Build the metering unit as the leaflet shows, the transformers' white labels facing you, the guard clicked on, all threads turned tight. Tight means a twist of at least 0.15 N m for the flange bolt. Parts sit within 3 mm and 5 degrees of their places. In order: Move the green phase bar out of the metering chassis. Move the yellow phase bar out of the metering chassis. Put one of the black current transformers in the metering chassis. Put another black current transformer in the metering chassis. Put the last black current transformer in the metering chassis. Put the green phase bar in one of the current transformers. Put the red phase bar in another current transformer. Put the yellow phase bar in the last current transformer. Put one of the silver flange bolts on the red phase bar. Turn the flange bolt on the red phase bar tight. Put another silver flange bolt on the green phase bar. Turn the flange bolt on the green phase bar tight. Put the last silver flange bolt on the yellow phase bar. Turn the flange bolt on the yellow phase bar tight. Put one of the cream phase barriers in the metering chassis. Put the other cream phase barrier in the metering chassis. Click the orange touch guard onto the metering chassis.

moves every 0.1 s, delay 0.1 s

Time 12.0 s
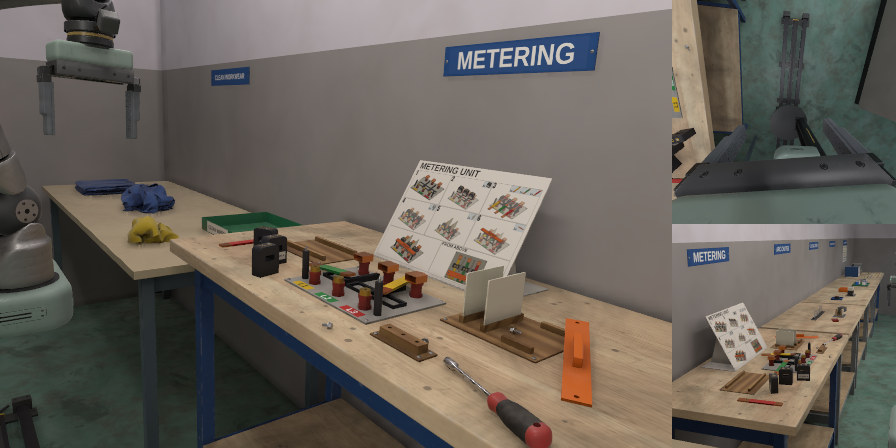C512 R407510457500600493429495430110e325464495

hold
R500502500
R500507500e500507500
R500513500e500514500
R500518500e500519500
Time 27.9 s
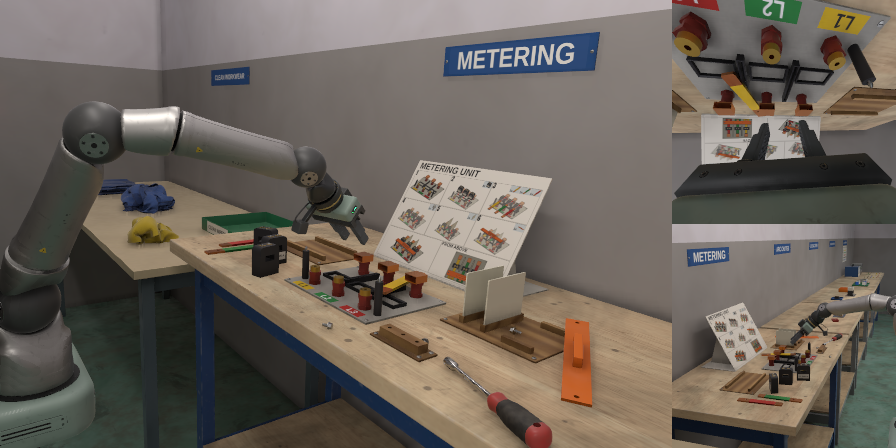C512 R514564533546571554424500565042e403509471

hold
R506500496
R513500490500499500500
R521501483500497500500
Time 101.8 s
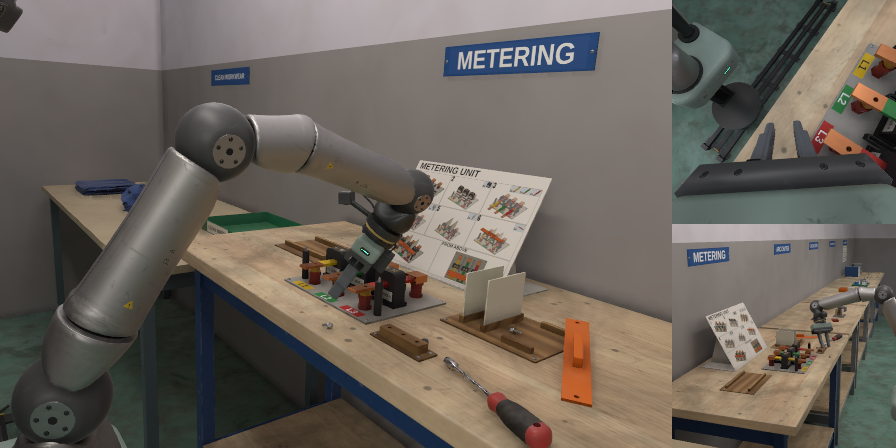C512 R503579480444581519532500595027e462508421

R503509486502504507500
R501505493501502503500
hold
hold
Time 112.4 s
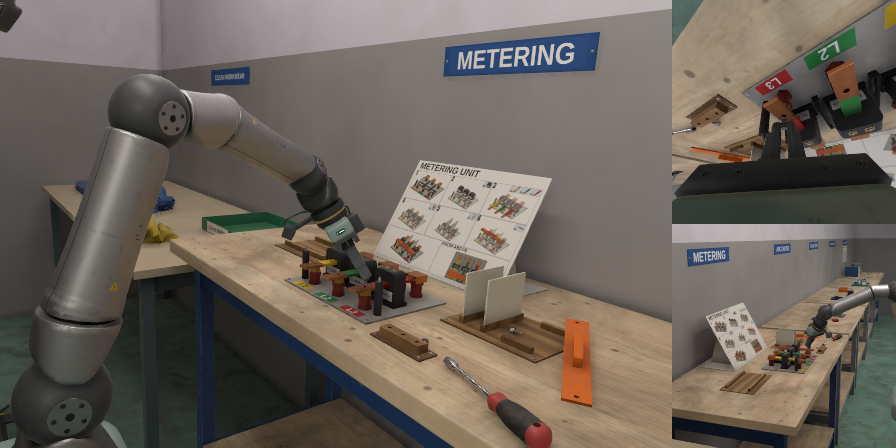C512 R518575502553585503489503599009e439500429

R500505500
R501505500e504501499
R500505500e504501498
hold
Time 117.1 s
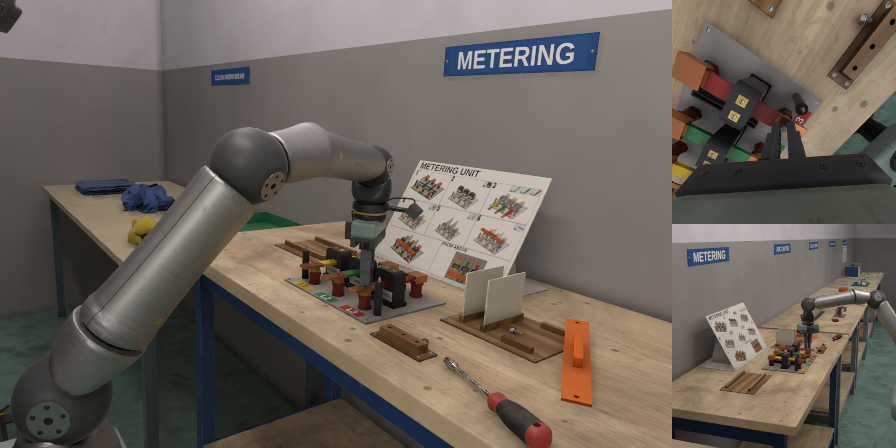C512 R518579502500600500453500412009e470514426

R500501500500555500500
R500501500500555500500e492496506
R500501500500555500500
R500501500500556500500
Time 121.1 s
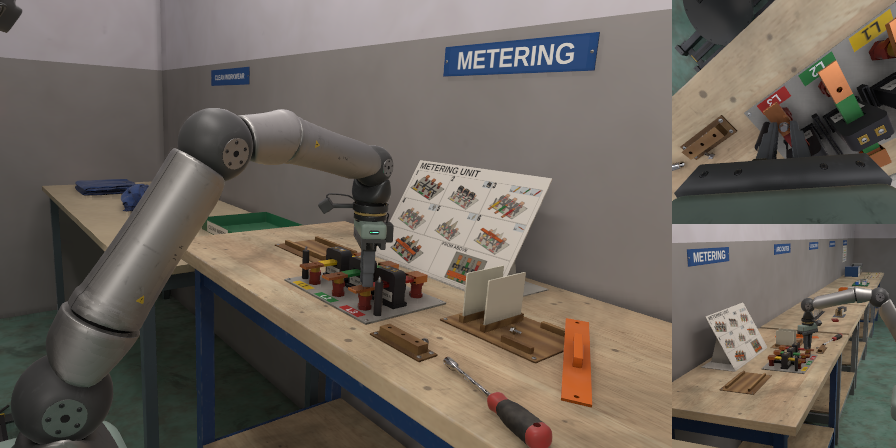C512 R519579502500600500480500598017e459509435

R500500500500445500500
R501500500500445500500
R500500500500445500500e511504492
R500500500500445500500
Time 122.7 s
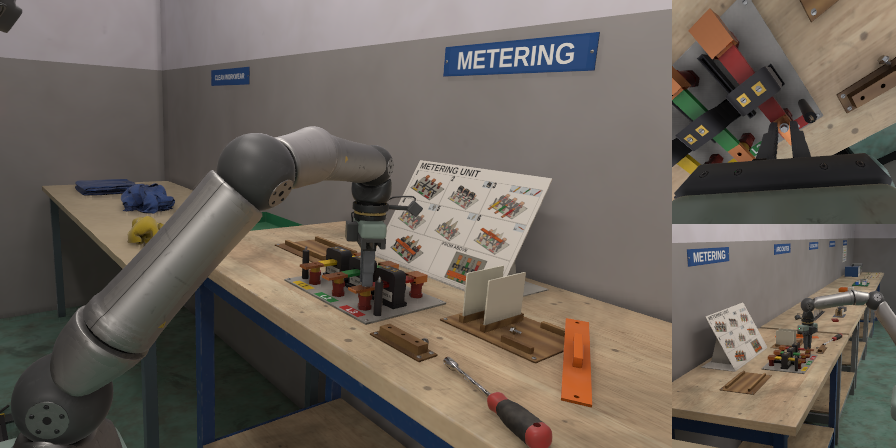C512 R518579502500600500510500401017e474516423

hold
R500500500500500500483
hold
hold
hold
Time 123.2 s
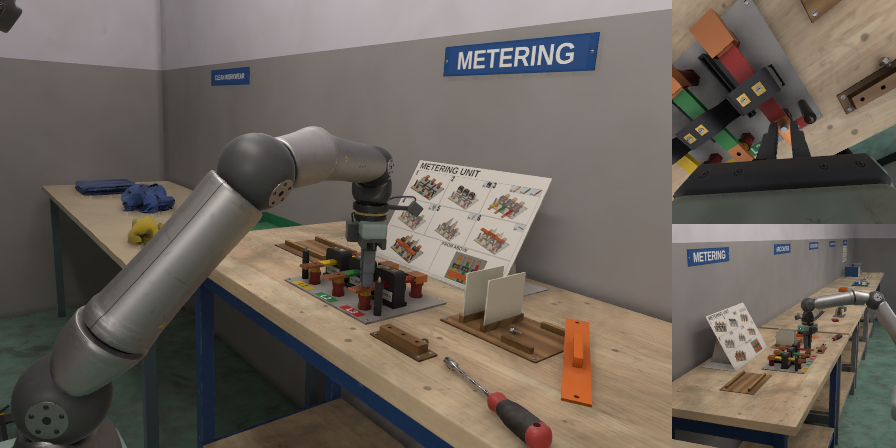C512 R518579502500600500511500401017e474516423

hold
hold
R500500500500506500500
R500500500500521500500
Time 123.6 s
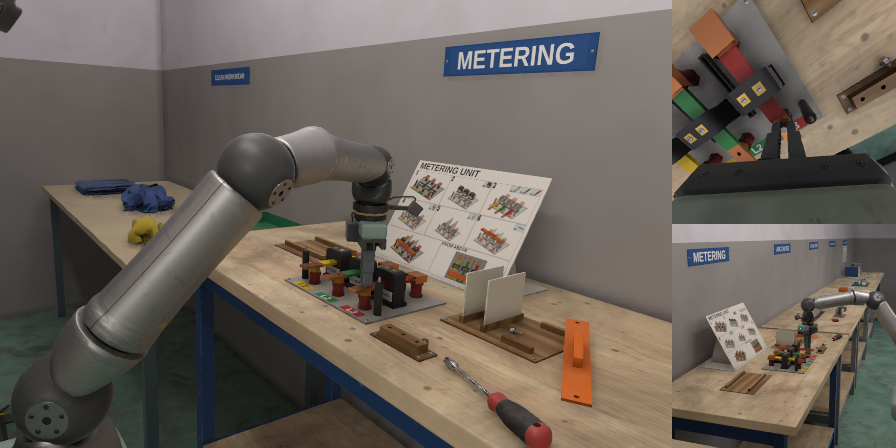C512 R518579502500600500509500400009e474516424

R500500500500535500500
R500500500500546500500
R500500500500553500500e491495507
R500500500500555500500
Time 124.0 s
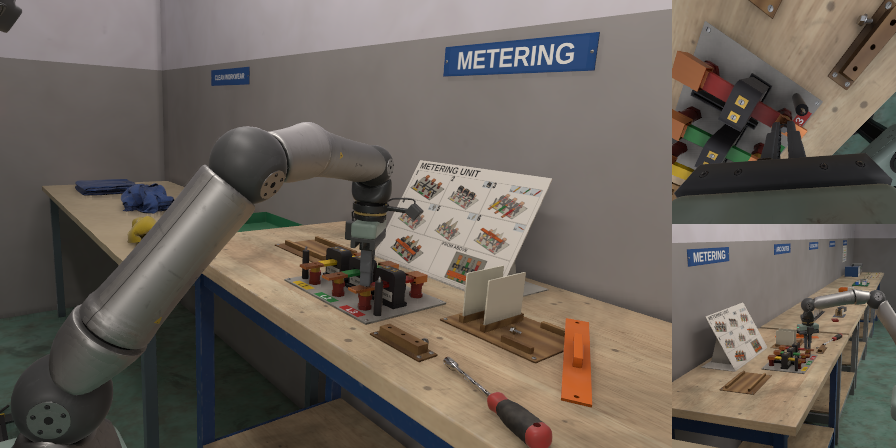C512 R518579502500600500453500412009e470514426

R500500501500555500500
R500500501500555500500
R500500501500556500500
R500500501500556500500
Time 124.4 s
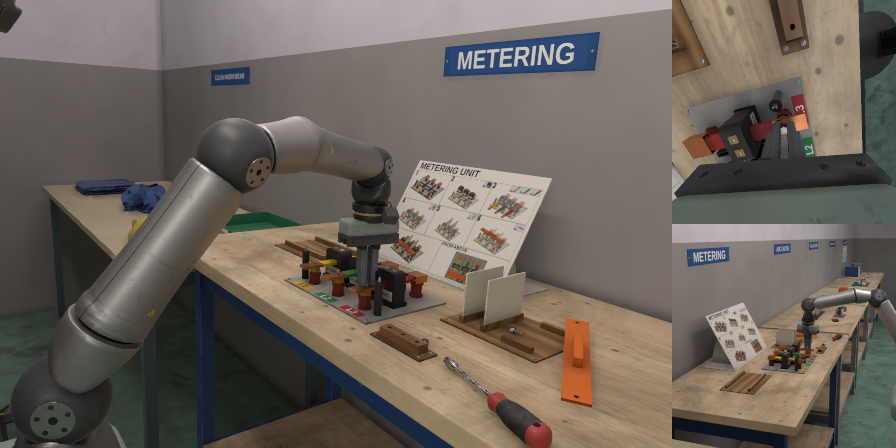C512 R518579502500600500403500477009e465511430

R500500501500555500500
R501500501500555500500
R501500501500555500500
R501500501500555500500e495498505
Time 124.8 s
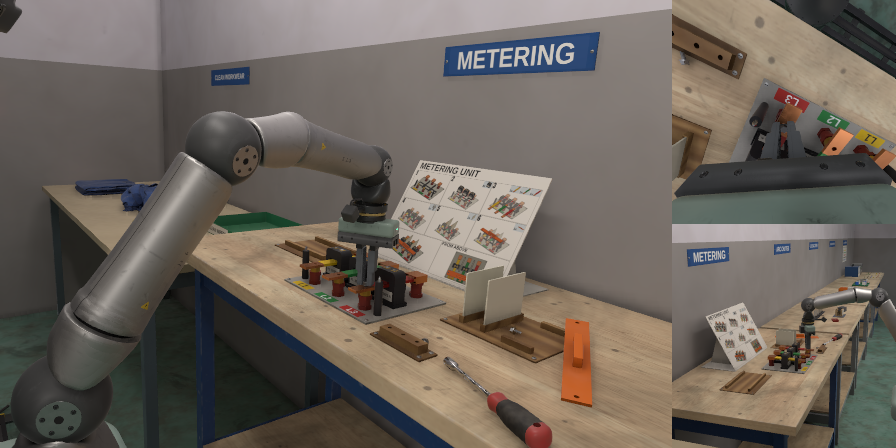C512 R518579502500600500418500558009e461510433

R501500501500556500500
R501500501500556500500
R501500501500555500500
R501500500500555499500
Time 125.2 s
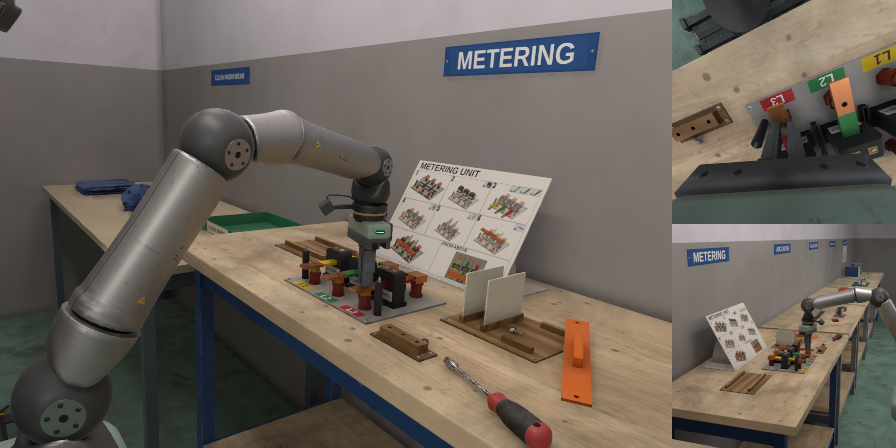C512 R518579502500600500479500598009e459509435

R501500500500555499500
R501500500500555500500
R501500500500556500500
R501500500500556500500
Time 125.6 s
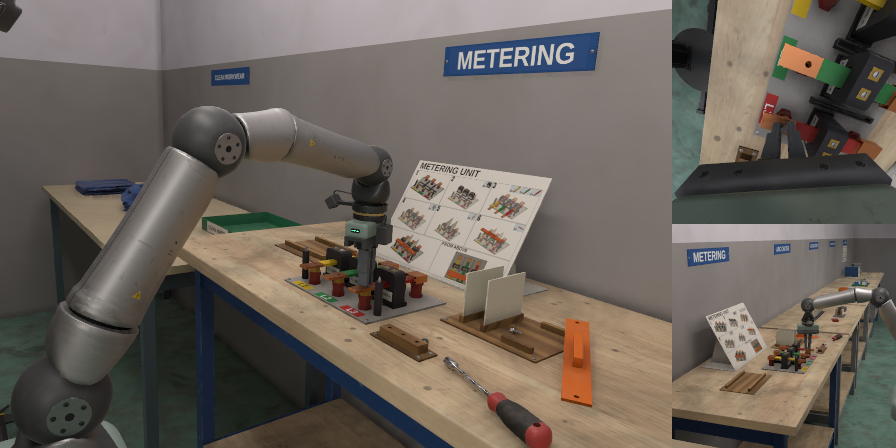C512 R518579502500600500559500581009e456509438

R501500500500555500500e496500504
R501500500500555500500
R501500499500553500500
R501500499499545500500
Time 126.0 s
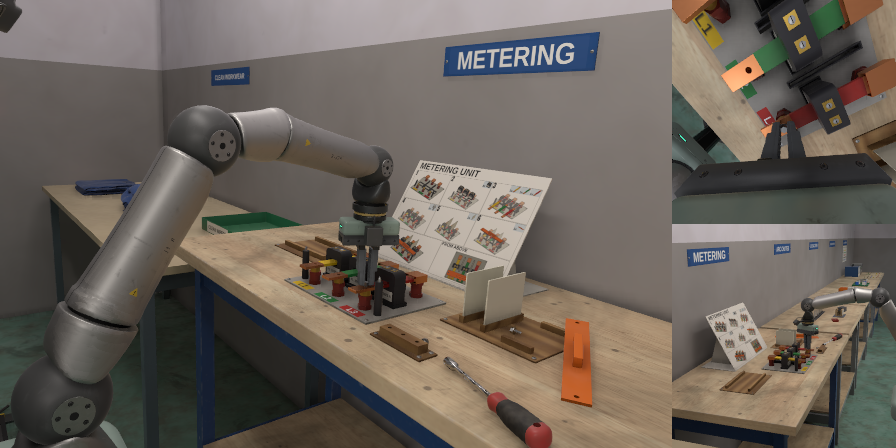C512 R518579502500600500600500498009e453508441

R500500499499533500500
R500500499500517500500
R500500499500505500510
R500500499499500500508
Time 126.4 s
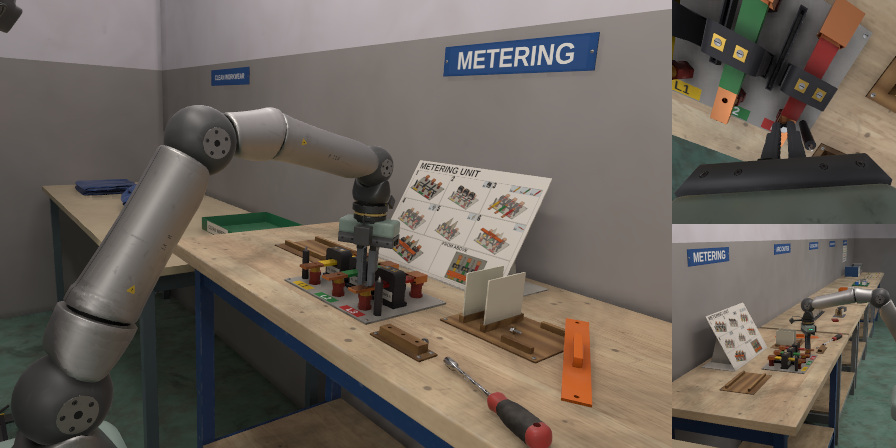C512 R518579502500600500591501459009e452508442

hold
hold
R500500501500494500500
R500500501500480500500
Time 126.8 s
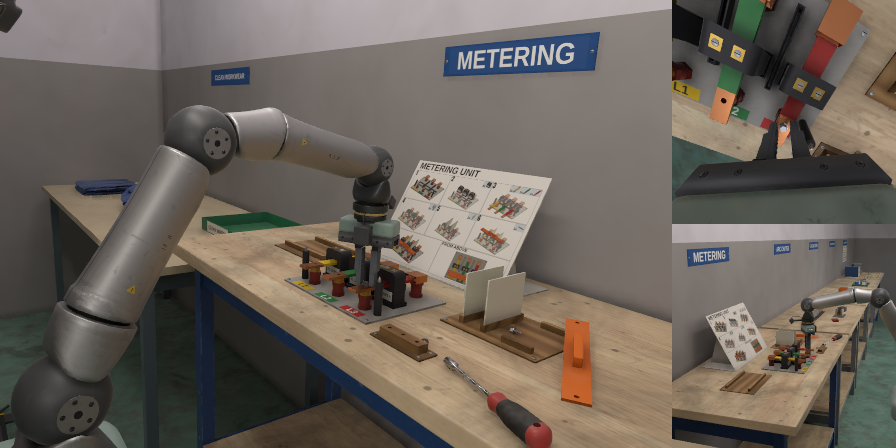C512 R518579502500600500592500460017e452509443

R500501500500465500500
R500501499500453500500
R500500500500447500500
R500499500501445500500
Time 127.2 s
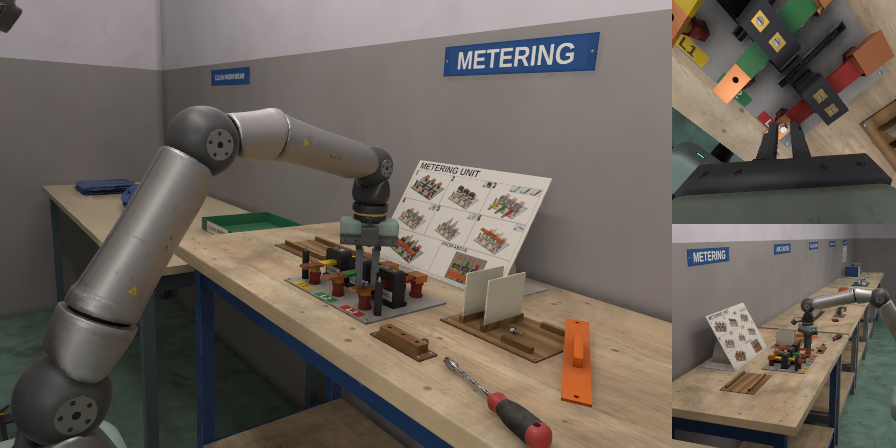C512 R518579502500600499599500517017e454508441

R500500500500444500500e508501491
R500500500500444500500
R500500500500445500500
R500500500500445500500
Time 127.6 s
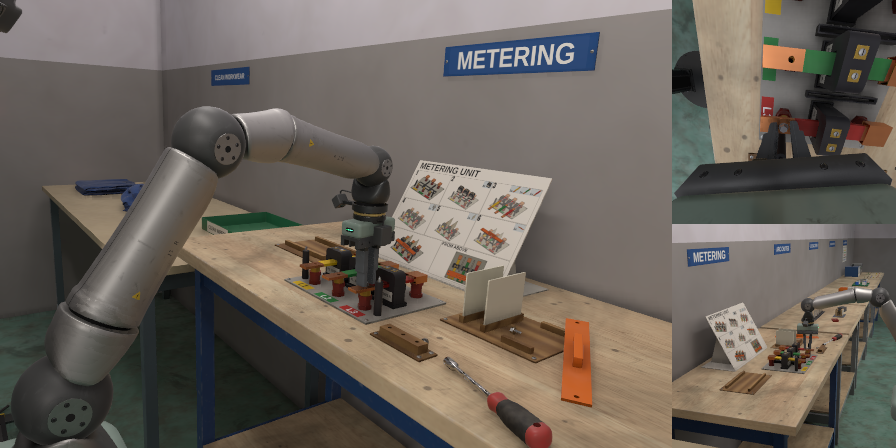C512 R518579502500600500561500579017e456509438

R500500500500444500500
R500500500500444500500
R500500500500445500500
R500500500500445500500
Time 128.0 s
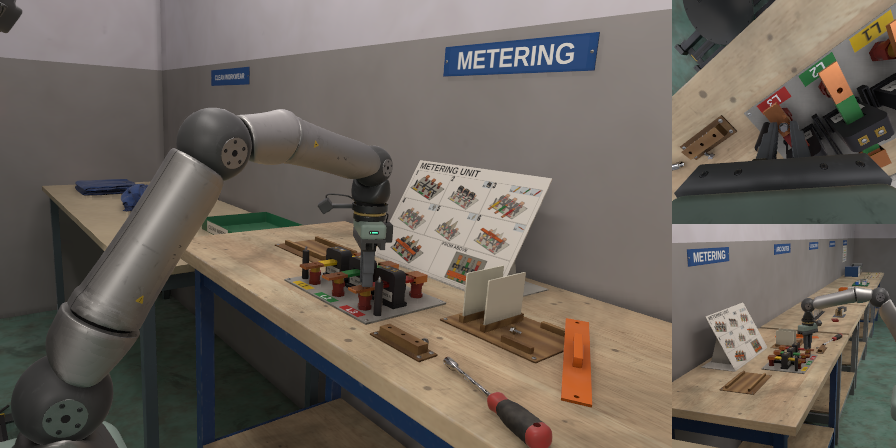C512 R518579502500600500470500595017e459509434

R500500500500445500500e510503492
R500500500499445500500
R501500500499445500500
R500500500500444500500
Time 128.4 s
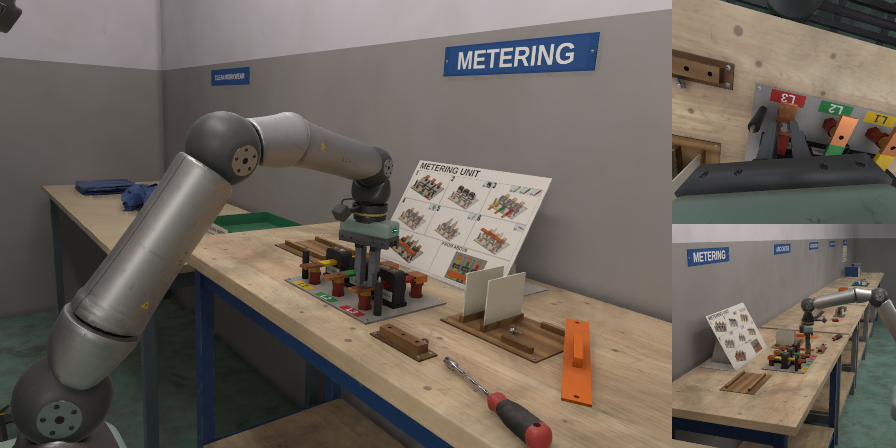C512 R518579502500600500409500541017e463511431

R500500499500445500500
R500501500500445500500
R499501501500444500500e512505491
R500500500500444500500
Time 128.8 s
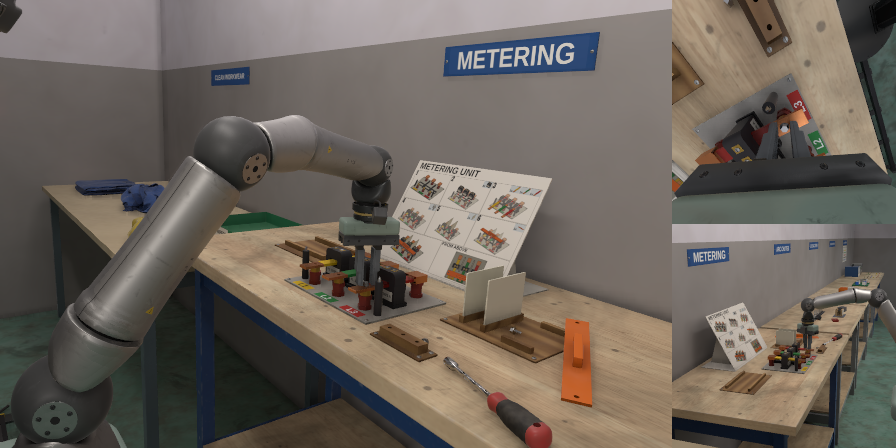C512 R518579502500600500409500459017e467512428

R500500499500445500500
R500500500500445500500
R500500500500448500500
R500500500500455500500
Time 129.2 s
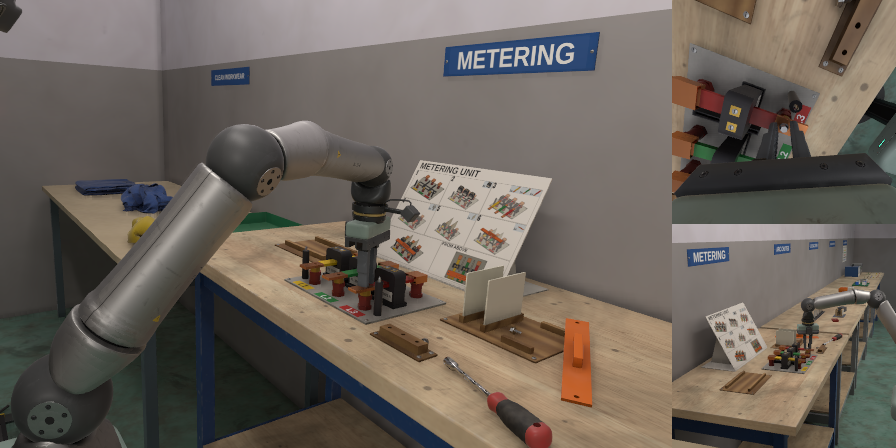C512 R518579502500600500470500404017e472515425

R500500500500467500500
R500500500500484500500
R501500500500495500500
hold
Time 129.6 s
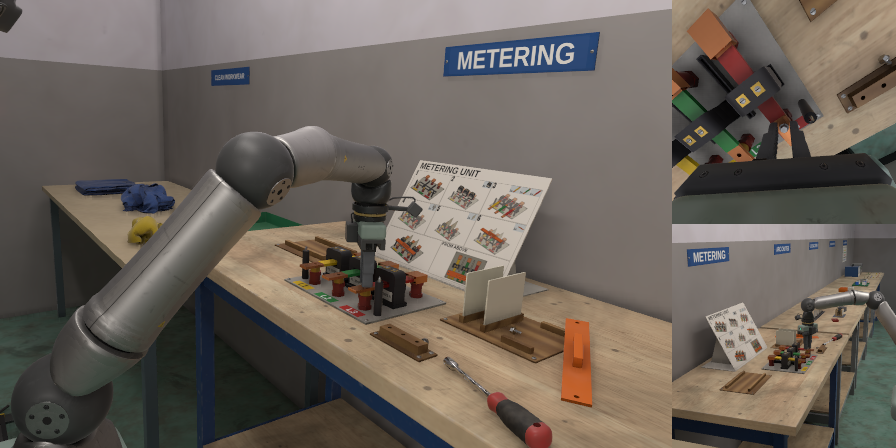C512 R518579502500600500510500400017e474516424

hold
R499500500500501500483
hold
hold
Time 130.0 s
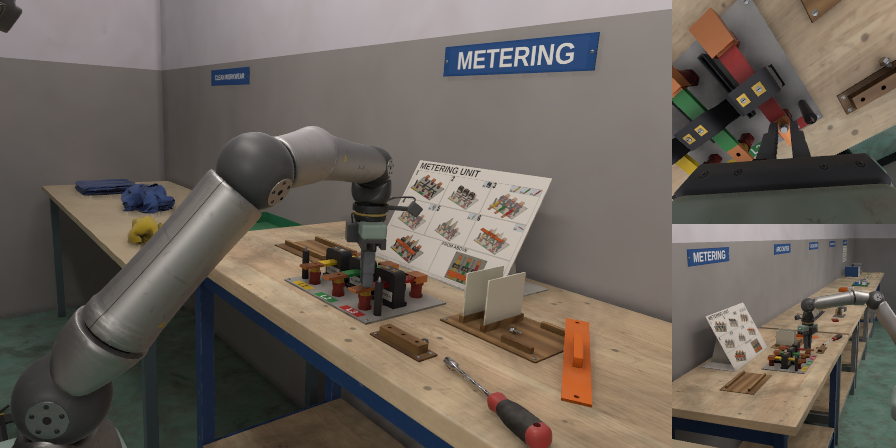C512 R518579502500600500510500401009e474516424

hold
R500500500500506500500
R500500500500520500500
R500500500500535500500e495497503
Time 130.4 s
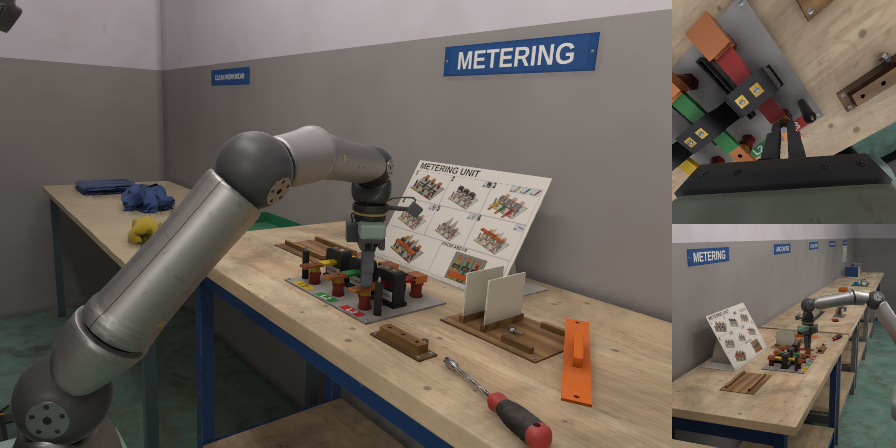C512 R518579502500600500496500400009e473515424

R500500500500546500500
R500500500500553500500
R500500500500555500500
R500500501500555500500
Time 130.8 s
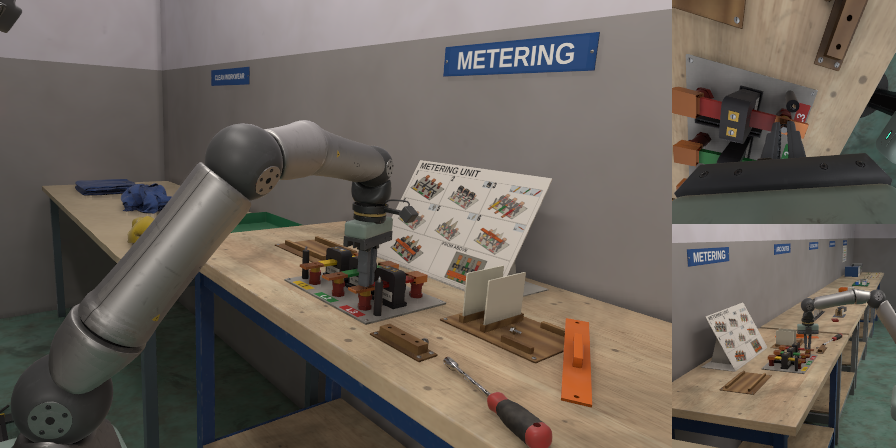C512 R518579502500600500435500424009e470514426

R500500501500555500500
R500500501500555500500
R500500501500555500500
R500500501500555500500
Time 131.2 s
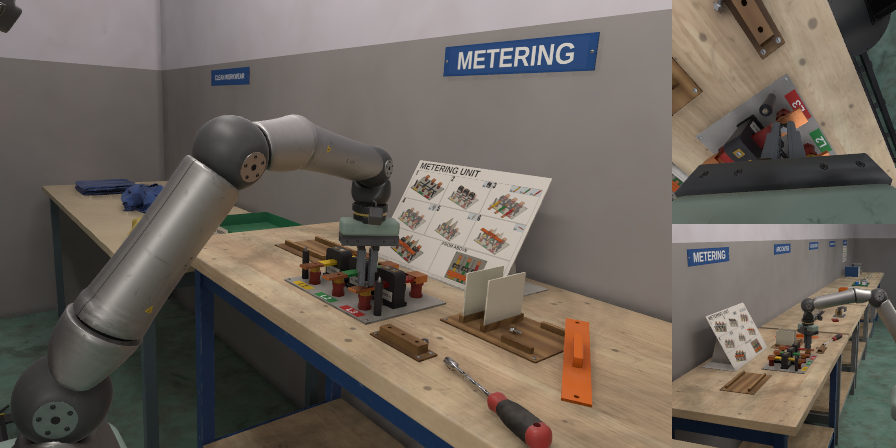C512 R518579502500600500400500508009e464511431

R501500501500556500500e494498505
R501500501500556500500
R501500501500555500500
R501500501500555499500
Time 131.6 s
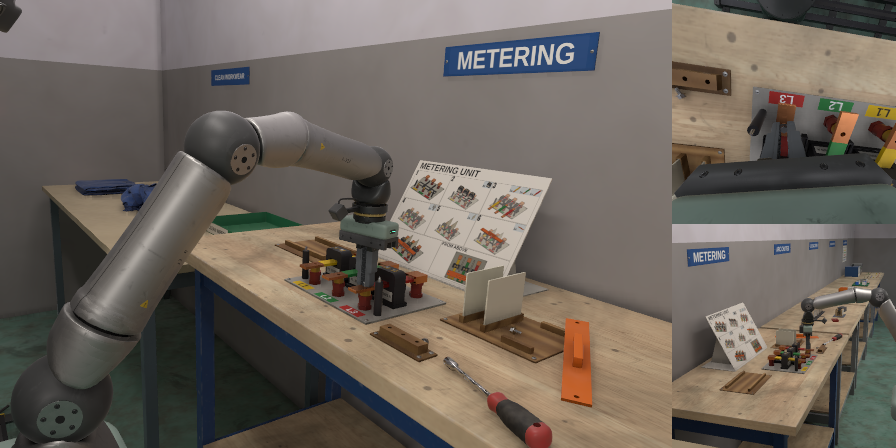C512 R518579502500600500440500580009e461510434

R501500501500556499500
R501500501500555500500
R501500500500555500500
R501500500500556500500
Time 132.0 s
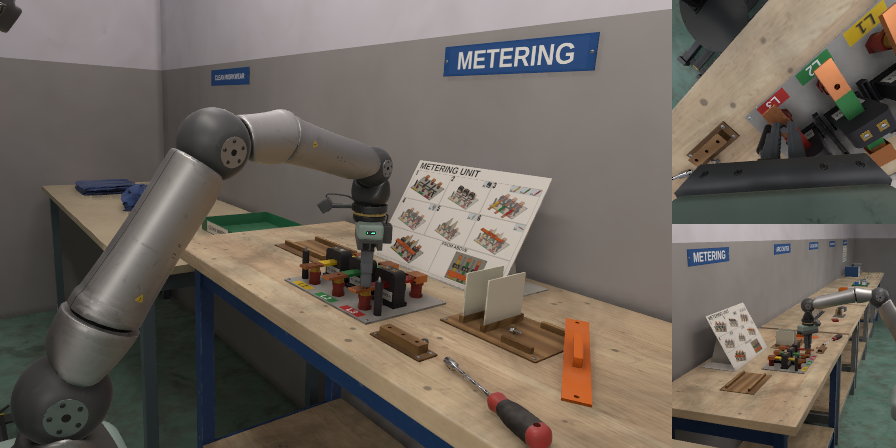C512 R518579502500600500521500598009e457509437

R501500500500556499500
R501500500500555499500
R501500500500555500500e497500504
R501500500500556500500
